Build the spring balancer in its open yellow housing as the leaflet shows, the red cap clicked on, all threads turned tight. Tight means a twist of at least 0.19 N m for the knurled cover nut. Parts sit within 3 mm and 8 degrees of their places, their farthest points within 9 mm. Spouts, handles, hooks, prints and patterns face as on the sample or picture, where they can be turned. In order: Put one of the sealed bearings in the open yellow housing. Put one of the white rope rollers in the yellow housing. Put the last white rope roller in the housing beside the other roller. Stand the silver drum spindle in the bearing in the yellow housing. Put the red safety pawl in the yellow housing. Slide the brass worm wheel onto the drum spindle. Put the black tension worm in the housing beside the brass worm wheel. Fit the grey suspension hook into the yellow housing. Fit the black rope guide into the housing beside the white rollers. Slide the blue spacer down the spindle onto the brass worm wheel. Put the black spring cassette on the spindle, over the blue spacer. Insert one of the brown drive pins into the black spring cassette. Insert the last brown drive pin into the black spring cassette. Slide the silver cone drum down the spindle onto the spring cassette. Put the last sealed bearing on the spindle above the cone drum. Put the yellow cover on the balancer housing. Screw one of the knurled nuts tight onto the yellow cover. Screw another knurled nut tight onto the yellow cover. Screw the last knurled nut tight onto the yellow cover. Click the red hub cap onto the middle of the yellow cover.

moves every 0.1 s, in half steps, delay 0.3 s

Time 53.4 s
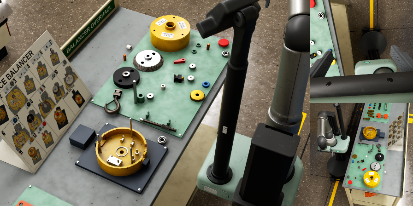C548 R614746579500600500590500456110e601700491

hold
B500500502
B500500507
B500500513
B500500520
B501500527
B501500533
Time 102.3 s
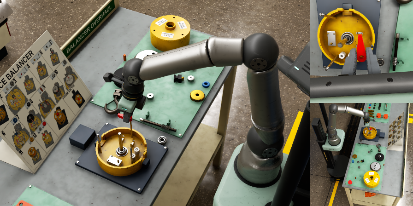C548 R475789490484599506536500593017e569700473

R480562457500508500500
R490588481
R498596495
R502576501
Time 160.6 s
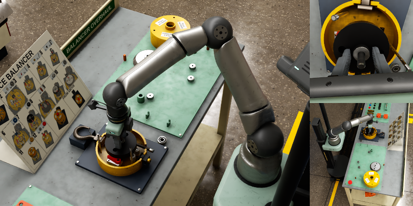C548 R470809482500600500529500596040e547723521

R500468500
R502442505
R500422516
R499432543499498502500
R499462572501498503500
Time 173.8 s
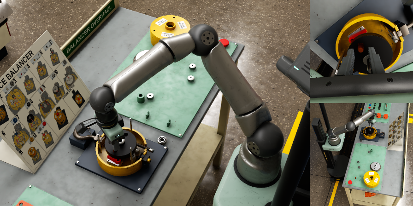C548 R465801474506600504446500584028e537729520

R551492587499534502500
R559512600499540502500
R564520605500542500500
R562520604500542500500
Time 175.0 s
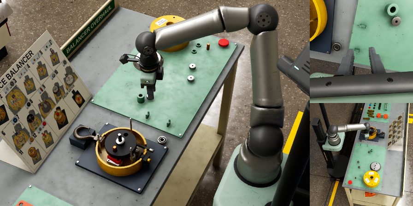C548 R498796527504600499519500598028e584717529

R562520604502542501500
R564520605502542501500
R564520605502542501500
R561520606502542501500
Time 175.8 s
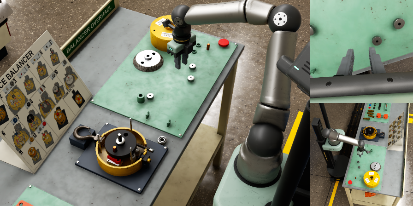C548 R526804574501600498574501567028e602721533

R564520605502542501500
R562520604503540499500
R556518599503538499500
R551516587503534499500
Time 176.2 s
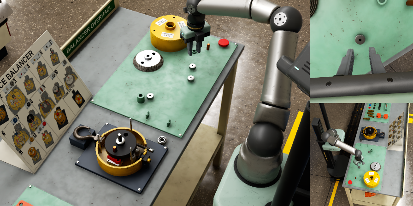C548 R541808597500600498592500540028e605728539

R536512563503526499500
R524506540503516499500
R510502519502508501500
hold
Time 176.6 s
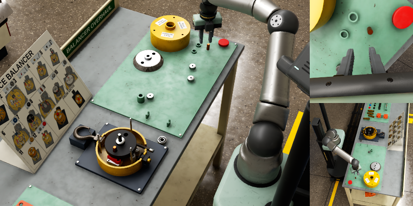C548 R554813619500600499599500512028e605737547

hold
hold
R498516499
R498532499
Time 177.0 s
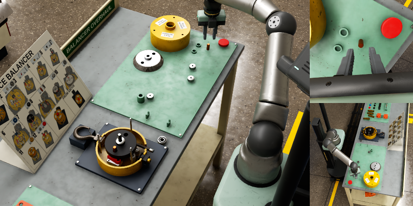C548 R557813624500600500600500504028e605740549

R500540500
R500542500
R500536500
R500524500
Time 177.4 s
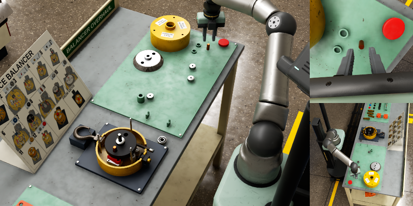C548 R557817624500600500600500504028e606741550

R500510500
hold
hold
R498500499
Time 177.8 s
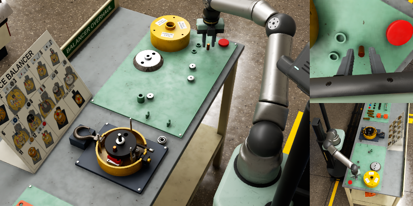C548 R557824624500600500600500504028e606744552

hold
hold
R500500500500500500472
hold
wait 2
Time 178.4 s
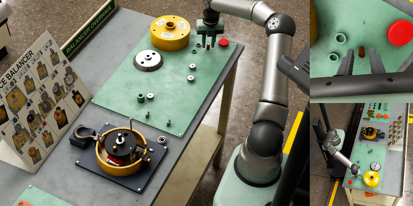C548 R557825624500600500600500504025e606744552

R497492496
R494478490
R483466468
R464462440e491450466
R450462416
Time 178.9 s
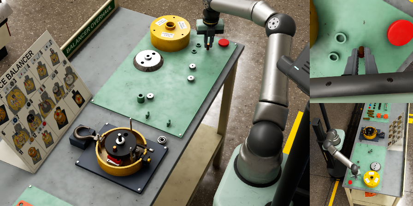C548 R556824624500600500600500504011e606743551

R441466404
R439470399
R437470398
R438470396
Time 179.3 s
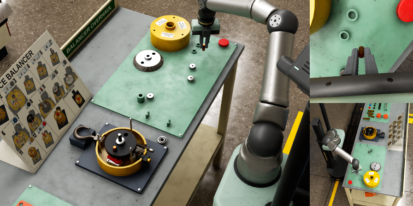C548 R549816612500600500600500504011e605733544

R437472398
R437472398
R437470398e468460451
R437470398
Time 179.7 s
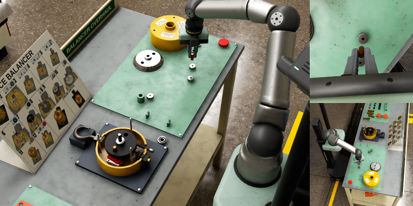C548 R535810589500600500600500504011e601722534

R437470398
R439472399
R439472399
R437472398
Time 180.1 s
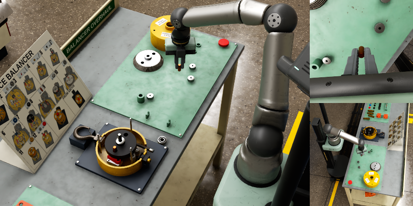C548 R521803567500600500600500504011e594713523

R437470398
R437470398
R437472398
R437472398
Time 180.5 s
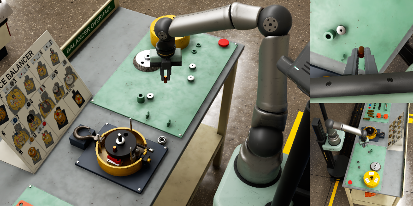C548 R507797544500600500600500504011e587708514

R437470398
R437470398
R439472399
R444484406
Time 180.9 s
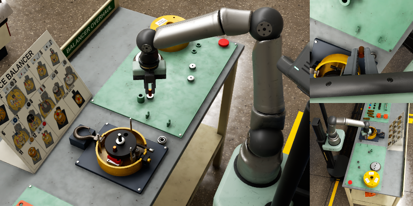C548 R493791521500600500600500504011e579706508

R451504419
R463534443e452514501
R477564467
R492570486
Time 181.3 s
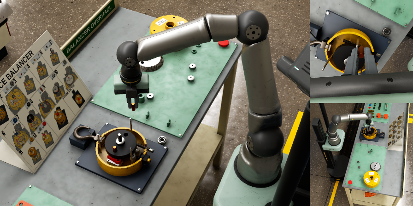C548 R480785499500600500600500504011e568707507

R497554496
R501532498
hold
hold
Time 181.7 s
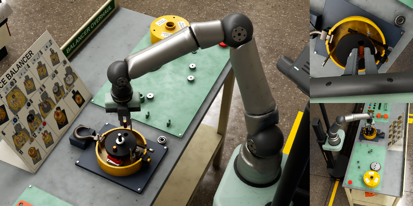C548 R474797491500600500600500504011e559711509

hold
hold
R498510499
R499520497
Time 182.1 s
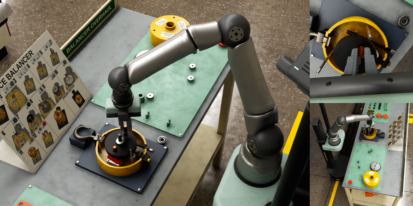C548 R474801490500600500600500504011e557712510

R499522497
R501518498
R500516500
R500512500
